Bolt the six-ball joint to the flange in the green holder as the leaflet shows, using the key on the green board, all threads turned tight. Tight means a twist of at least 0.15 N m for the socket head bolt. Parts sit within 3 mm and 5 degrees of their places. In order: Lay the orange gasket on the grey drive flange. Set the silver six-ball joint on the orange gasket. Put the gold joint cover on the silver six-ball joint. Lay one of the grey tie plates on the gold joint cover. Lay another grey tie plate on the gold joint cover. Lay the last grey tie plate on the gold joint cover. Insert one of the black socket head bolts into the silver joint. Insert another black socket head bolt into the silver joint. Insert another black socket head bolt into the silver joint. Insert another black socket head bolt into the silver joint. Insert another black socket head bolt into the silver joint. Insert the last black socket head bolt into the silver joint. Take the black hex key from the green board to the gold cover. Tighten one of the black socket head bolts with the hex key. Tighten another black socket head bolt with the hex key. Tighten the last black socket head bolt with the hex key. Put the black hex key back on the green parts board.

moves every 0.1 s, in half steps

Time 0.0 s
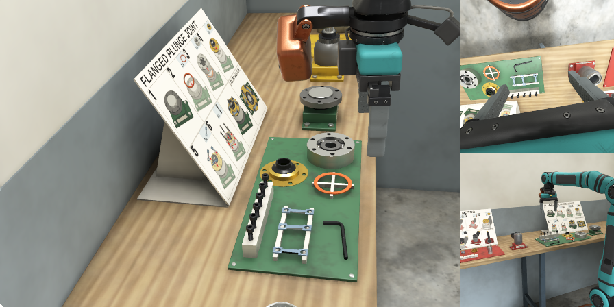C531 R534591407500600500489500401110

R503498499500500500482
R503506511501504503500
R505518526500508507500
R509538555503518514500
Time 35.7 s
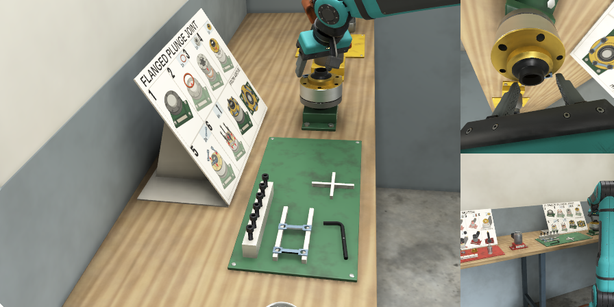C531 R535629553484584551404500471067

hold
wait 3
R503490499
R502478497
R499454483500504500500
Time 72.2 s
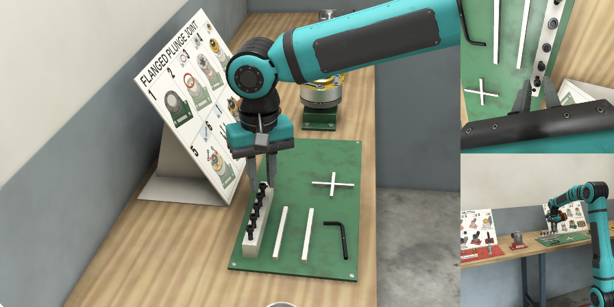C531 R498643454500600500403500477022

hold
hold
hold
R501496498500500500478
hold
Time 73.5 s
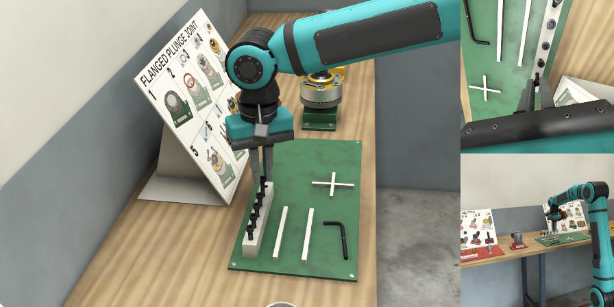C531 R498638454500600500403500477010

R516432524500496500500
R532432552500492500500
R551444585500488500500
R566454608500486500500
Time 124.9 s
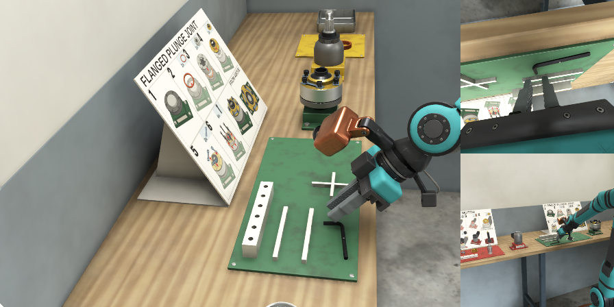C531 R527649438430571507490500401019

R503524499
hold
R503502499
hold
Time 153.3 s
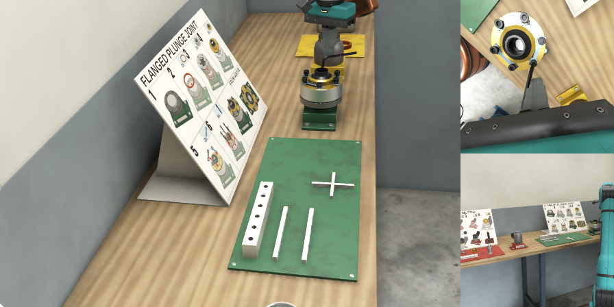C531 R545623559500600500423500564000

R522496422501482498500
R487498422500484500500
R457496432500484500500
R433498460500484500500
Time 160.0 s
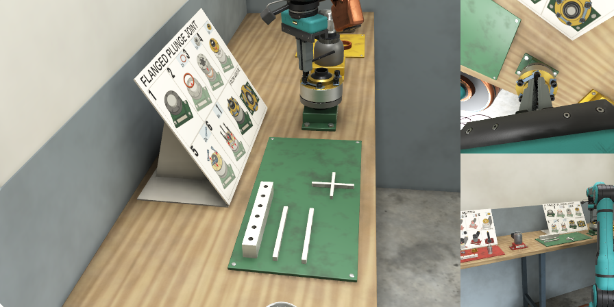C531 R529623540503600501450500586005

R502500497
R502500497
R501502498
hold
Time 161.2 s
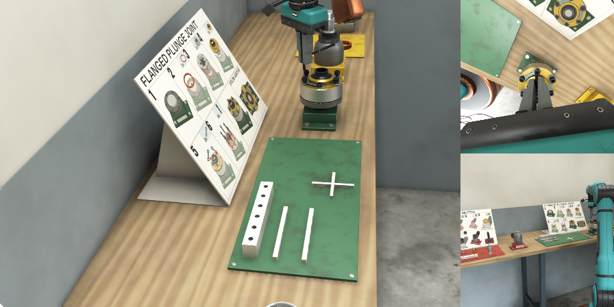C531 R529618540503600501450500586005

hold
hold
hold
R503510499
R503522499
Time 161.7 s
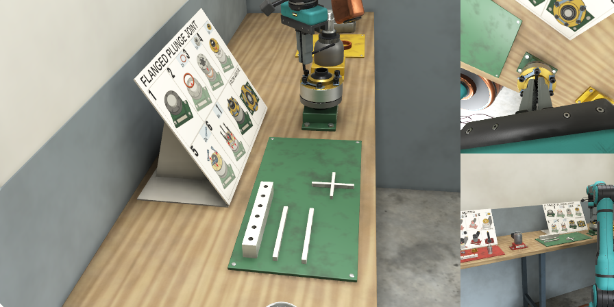C531 R529619540503600501450500586005

R503526499
R503522499
R502514497
R500508496
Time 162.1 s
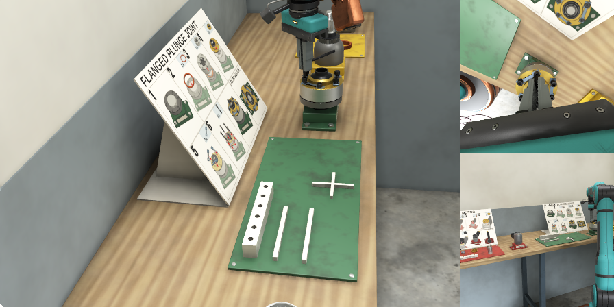C531 R529623540503600501450500586005

R502502497
R504500498
R503500499
R501502498
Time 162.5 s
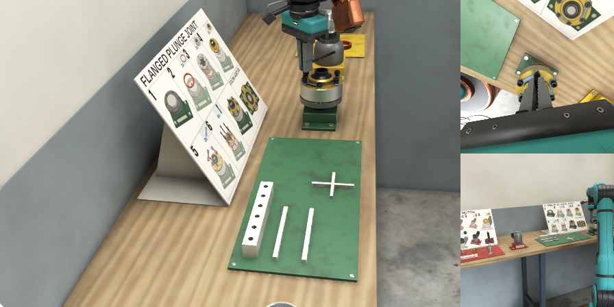C531 R529623540503600501450500586005

hold
R501500498501500498500
hold
hold
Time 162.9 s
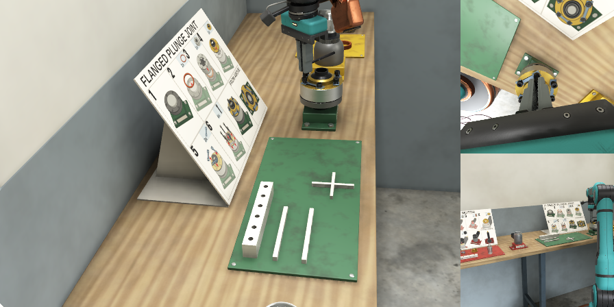C531 R529623540504600502450500586005

hold
R501498498
R501500498500500500510
hold
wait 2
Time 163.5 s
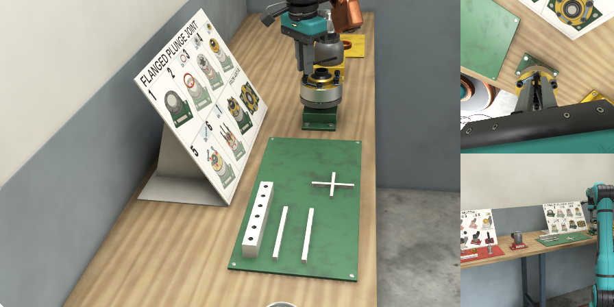C531 R529624540504600501450501586015

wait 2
R487494487500500504500
R469492479498500508500
R459492480
R459494491
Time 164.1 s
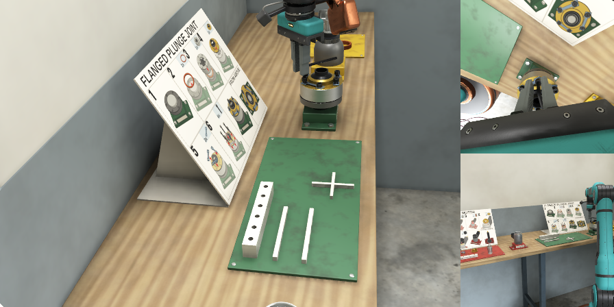C531 R525623538501600501450500586015

R466496517499494502500
R479496539499490502485
R507496554499486502500
R537496555500484500500
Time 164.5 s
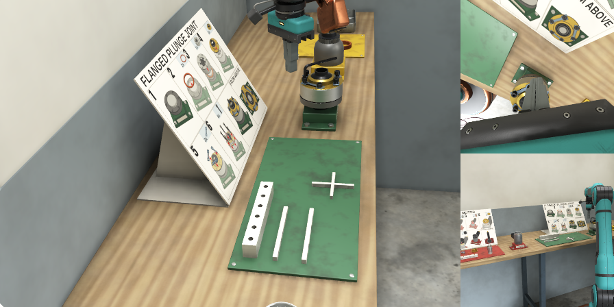C531 R521623543500600500446500584000

R563496538500484500500
R579496513502484501500
R576496478502484501500
R565496451502484501500
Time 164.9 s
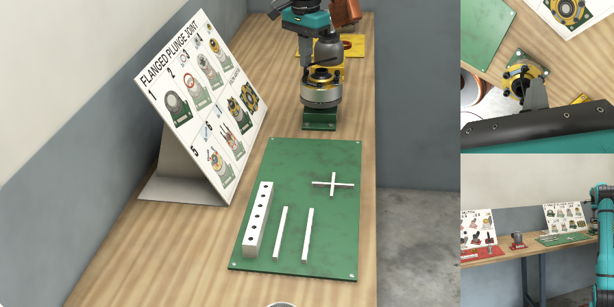C531 R530623547500600500440500580000

R538496429500484500500
R509496419500484500500
R475498426500484500500
R447498440500482500500
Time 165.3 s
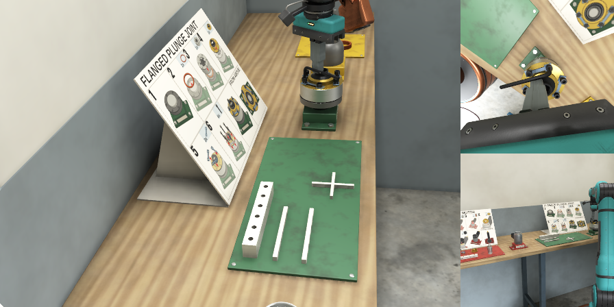C531 R535623536499600500432499573000

R429498471500482500500
R422498502500484500500
R434498535500484500500
R452496560500484500500
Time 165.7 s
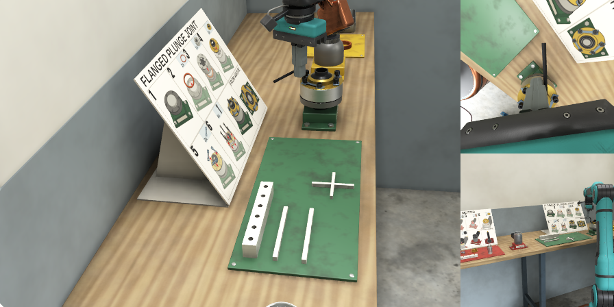C531 R525623533500600500426500567000

R486496573500484500500
R515496575500484500500
R548496560500484500500
R571496538500484500500
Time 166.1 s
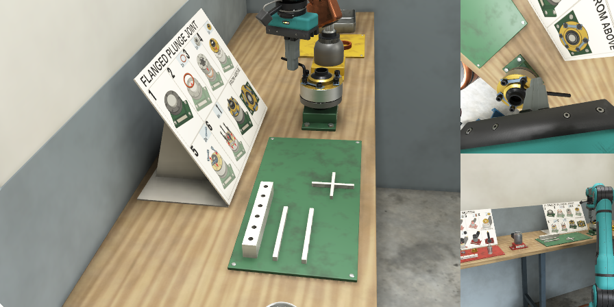C531 R523623545500600500420500559000

R579496505502484501500
R577496474502484501500
R558498444502484501500
R534496425500484500500
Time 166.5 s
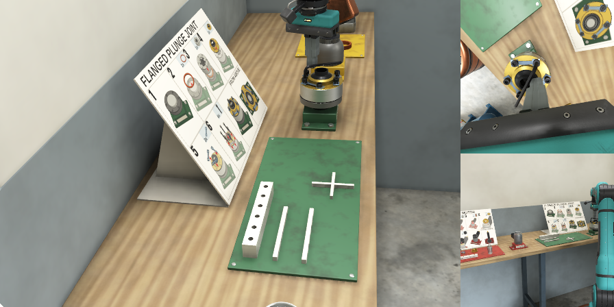C531 R534623544500600500415500552000

R499496420500484500500
R466498428500484500500
R439498449500484500500
R425498478500484500500
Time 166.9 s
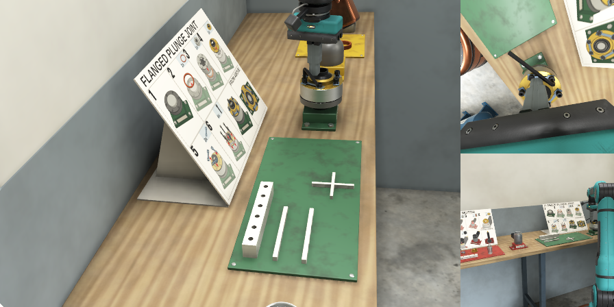C531 R532623533500600500410499544000

R424498513500482500500
R436498541500482500500
R463496564500484500500
R492496575500484500500
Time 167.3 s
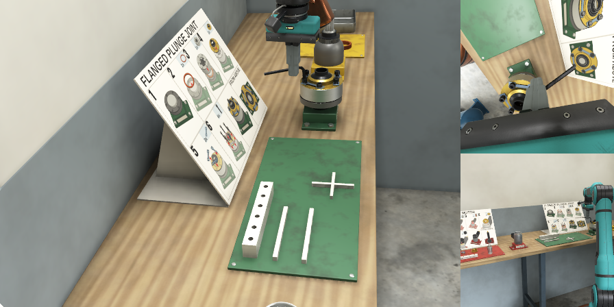C531 R522623536500600500407500537000

R528496573500484500500
R555496556500484500500
R574496528500484500500
R581496498502484501500
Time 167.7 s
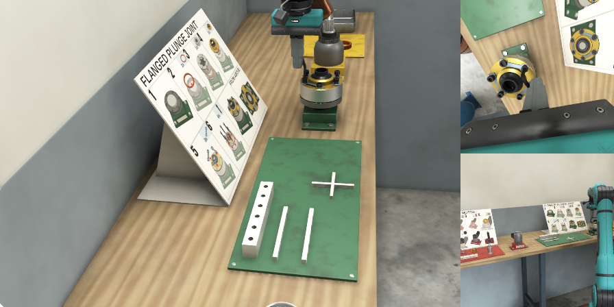C531 R527623547500600500404500527000

R571496464502484501500
R552496438502484501500
R522496422500484500500
R490498419500484500500
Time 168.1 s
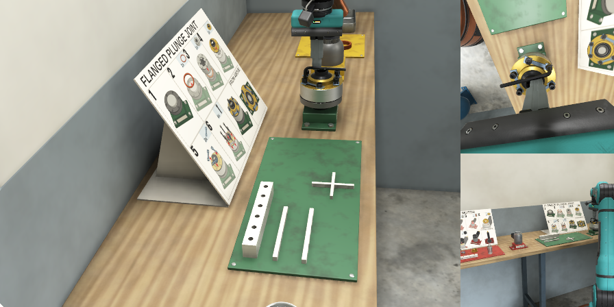C531 R536623540499600500402499519000

R459498433500484500500
R436498454500484500500
R425498489500484500500
R425498520500484500500
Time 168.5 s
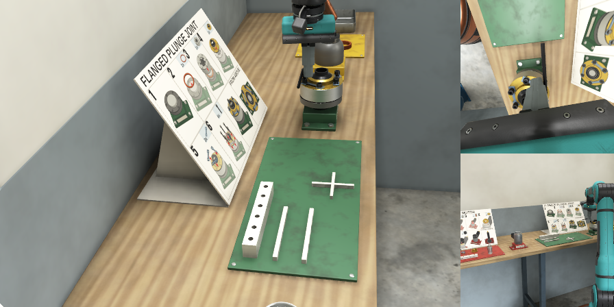C531 R529623532500600501401500511000

R444498550500482500500
R467498569500482500500
R504496575500484500500
R535496570500484500500
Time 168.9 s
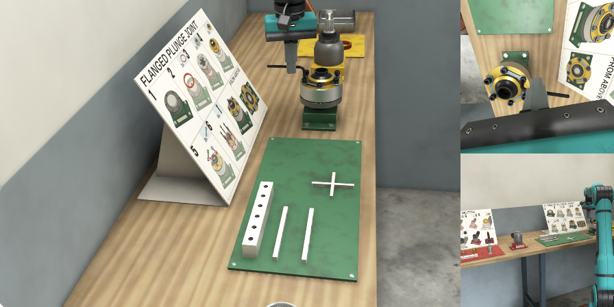C531 R521623542500600500400500500000

R563496547500484500500
R578496522500484500500
R579496485500484500500
R568496457502484501500
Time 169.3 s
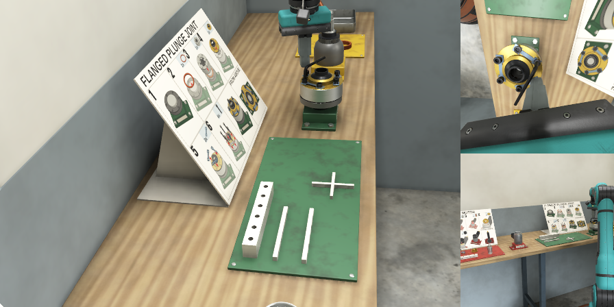C531 R531623547500600500400500491000

R541496432502484501500
R514496419500484500500
R478496424500484500500
R451498438500484500500
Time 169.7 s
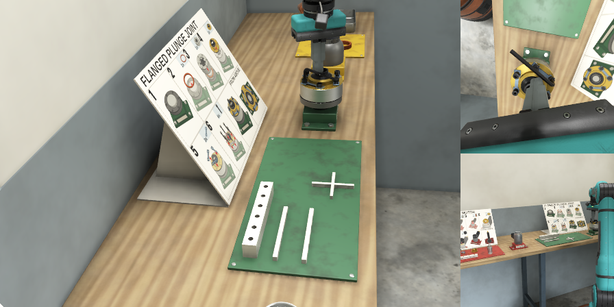C531 R535623536500600500402500482000

R431498467500484500500
R423498496500484500500
R430498530500484500500
R446496554500484500500
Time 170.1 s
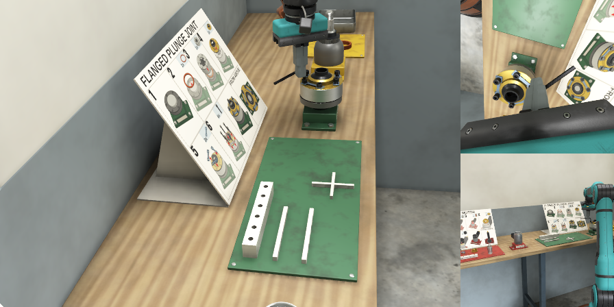C531 R524623534500600500404500474000

R473498563499488502500
R496496561
R514496550
R523496540
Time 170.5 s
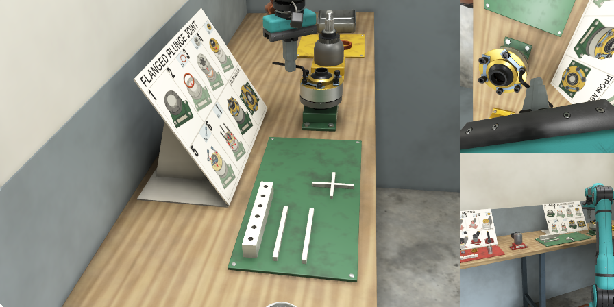C531 R521623543500600500405500469000

R526496530
R526496523
R521498515
R516498512
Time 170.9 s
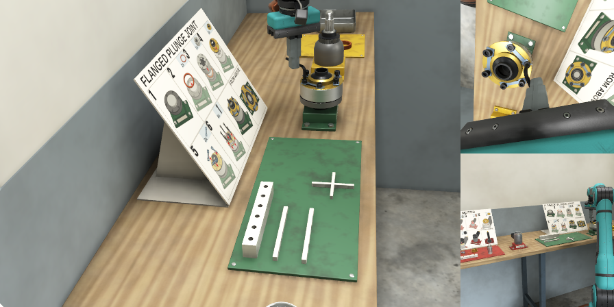C531 R523623546499600499405499468000

hold
hold
R509498508504500498500
hold
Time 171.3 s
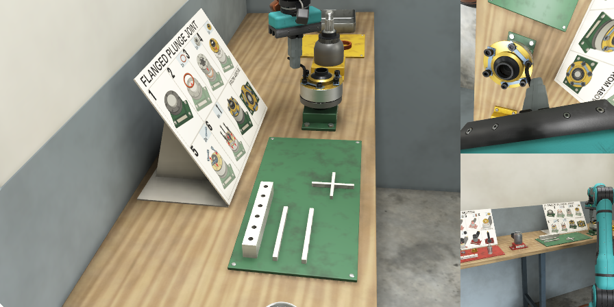C531 R523623546499600498405498469000

R502494504
R493488496
R494478487
R506470478
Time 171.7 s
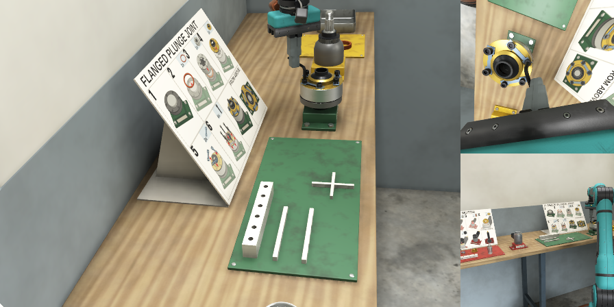C531 R523622547499600499405499469000

R521472469
R535486465503502499500
R535510470500502500518
R524530480500502500500
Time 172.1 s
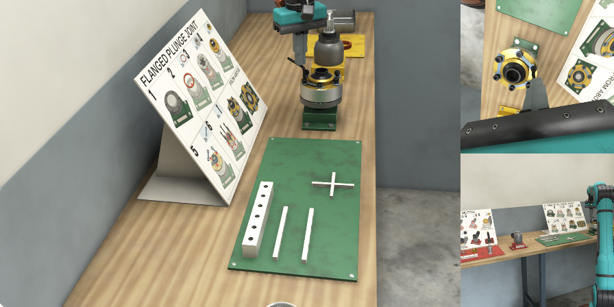C531 R527620542500600500405500469006

R512536488
hold
hold
hold
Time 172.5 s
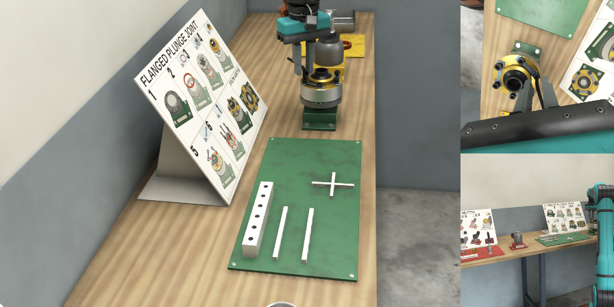C531 R528625541500600500405500470018

hold
R501498498
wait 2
R501498498500500500482
hold
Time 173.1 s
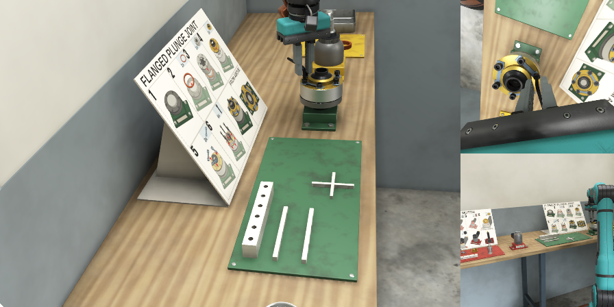C531 R528625541500600500405500470006

hold
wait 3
R503486499
R504474498500502500500
R509462501502514501500
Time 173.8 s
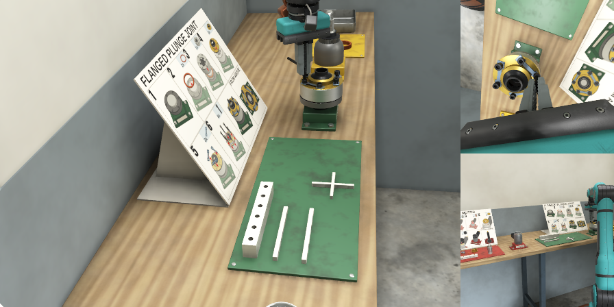C531 R528624541500600499405500470005

R518454501503530502500
R531462507504556500500
R543474510504578500500
R551482512505594499500
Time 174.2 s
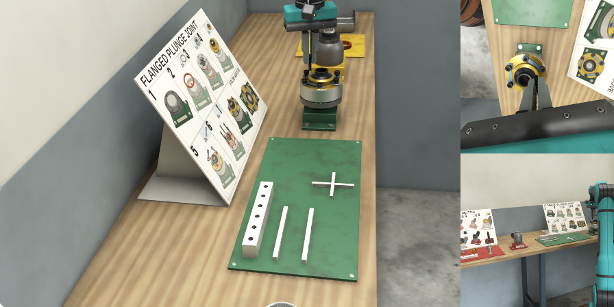C531 R531619542500600501400500494005

R557488514505602499500
R558494512507604497500
R560496513507604497500
R558496512505598496500
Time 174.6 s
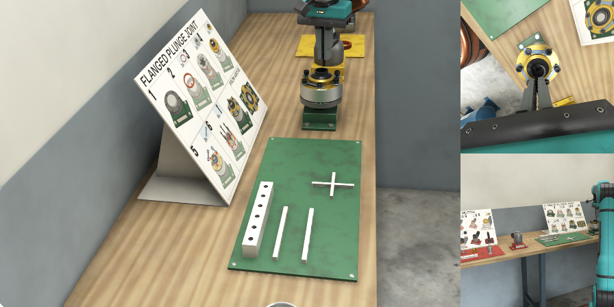C531 R541618544502600504416500554005

R554496512505590496500
R544496508503574495500
R532498505502556497500
R520496502501534498500
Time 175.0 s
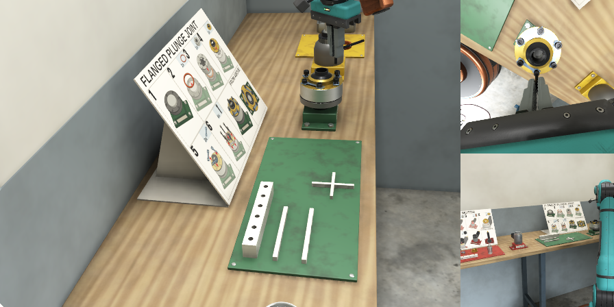C531 R548618546506600504444500583005

hold
hold
hold
hold
R502510497
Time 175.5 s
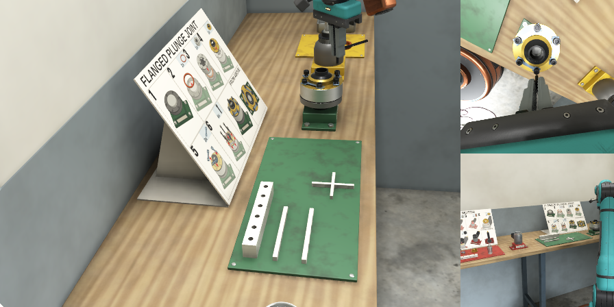C531 R549618546507600504448500585005

R504522498
R504526498
R503522499
R501512498
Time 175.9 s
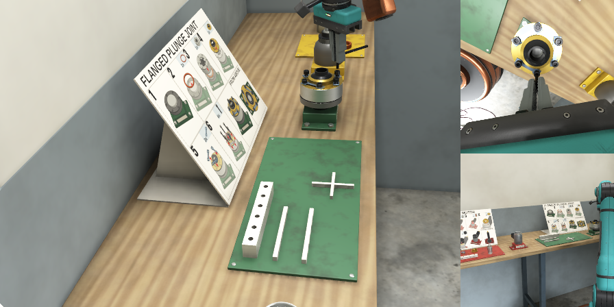C531 R549621546506600504448500585005

R499508497
hold
R502502497
hold
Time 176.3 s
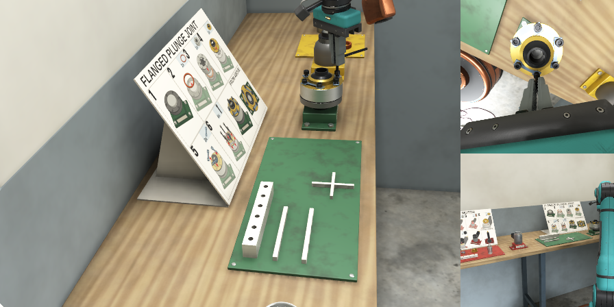C531 R549623546507600504448500585005

R503502499500502500500
hold
hold
R501498498
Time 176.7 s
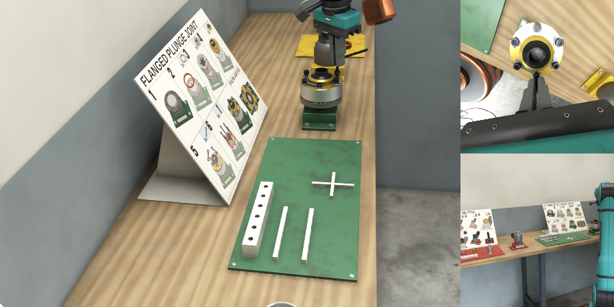C531 R549623546507600504448500586005

hold
hold
R501498498
R502500497502500501510
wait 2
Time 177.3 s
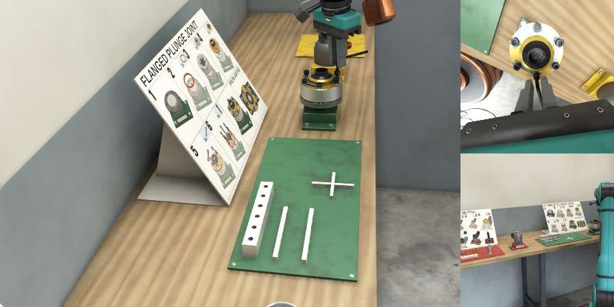C531 R549624546507600504449500586015

hold
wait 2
R486494489496500507500
R469492481492500514500
R459492482
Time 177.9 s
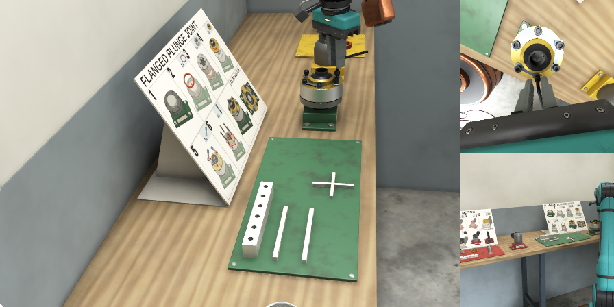C531 R547624545504600503449500586015

R459494491495498509500
R467496515498494503500
R480498537499490502485
R507496554499486502500
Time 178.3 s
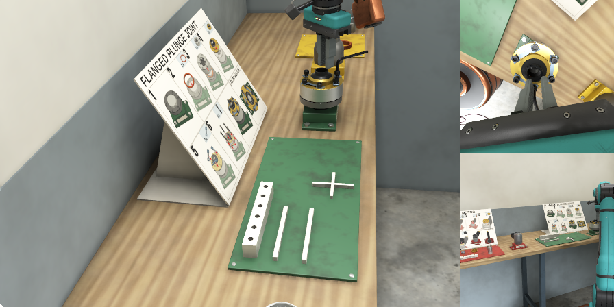C531 R541623546500600500447500585007

R535496554500484500500
R563496538500484500500
R576496513500484500500
R577496481500484500500
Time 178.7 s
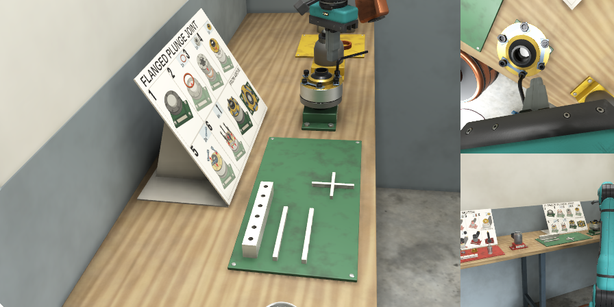C531 R548623554500600500439500580000

R566496453502484501500
R540498431500484500500
R511496420500484500500
R476496424500484500500
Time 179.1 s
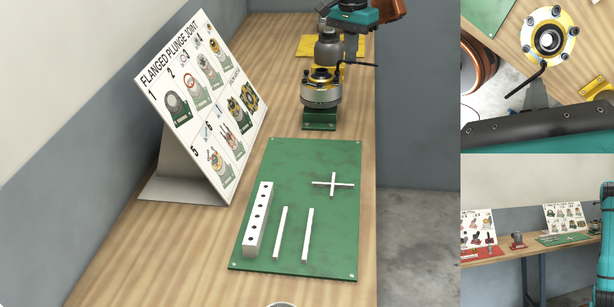C531 R556623547500600500433500575000

R447498440500484500500
R430498469500484500500
R423498500500484500500
R433498534500482500500
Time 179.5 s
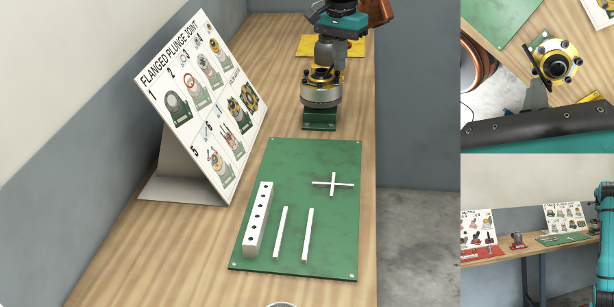C531 R548623538500600500427500568000

R451496557500482500500
R484496572500484500500
R514496577500484500500
R547496561502484501500
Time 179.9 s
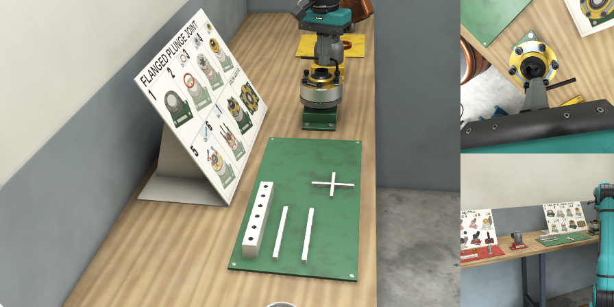C531 R541623549501600500420500560000

R569498540502484501500
R580496504502484501500
R578496475500484500500
R556496445500484500500
